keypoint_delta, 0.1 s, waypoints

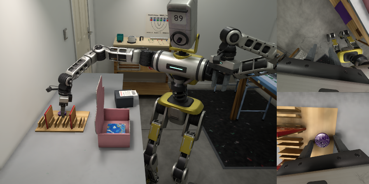R -424 674 1053, -19 98 -5, -29 0 96, 66. L 352 358 799, 0 100 0, -56 0 83, 40. Base. Camera 698, 2 45 89, 100 -4 0

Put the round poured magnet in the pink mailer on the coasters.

R500499500488500538512501462 L500500500500500499501500500 B500500500
